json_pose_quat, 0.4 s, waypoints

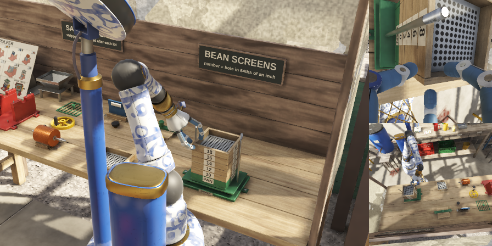R 465 5 1006, 20 -55 -81, -59 -73 35, 39, tips 0 -27 147, 24 14 146, -24 13 147. Base. Camera -954 -301 1859, 86 21 -47, 25 -97 3
{"arm": {"position": [0.465, 0.005, 1.006], "rotation": [0.245, 0.911, -0.274, 0.184], "gripper": 0.039, "thumb": [0.000, -0.027, 0.147], "index": [0.024, 0.014, 0.146], "middle": [-0.024, 0.013, 0.147]}, "base": [0.000, 0.000, 0.000]}

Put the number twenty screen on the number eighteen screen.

{"arm": {"position": [0.491, 0.047, 1.016], "rotation": [0.228, 0.931, -0.190, 0.211], "gripper": 0.010, "thumb": [0.000, -0.019, 0.144], "index": [0.014, 0.009, 0.143], "middle": [-0.014, 0.008, 0.143]}}
